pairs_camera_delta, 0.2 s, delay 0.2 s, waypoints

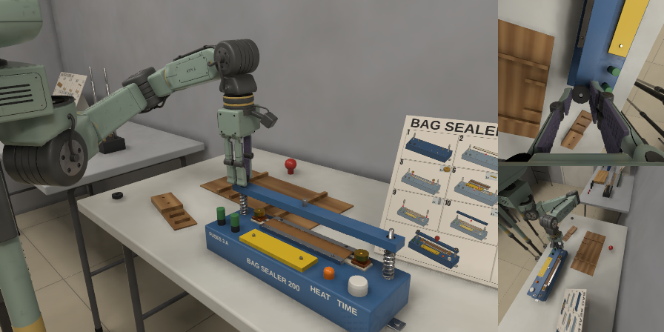R -15 16 870, 4 94 34, -54 30 -78, 29. Base. Camera 462, -4 -94 -33

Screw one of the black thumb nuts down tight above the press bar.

position x=+0 y=-2 z=-1 rotation rx=+0.0 ry=-0.3 rz=-0.2 grip=+7 | base forward=+0 left=+0 turn_left=+0.0
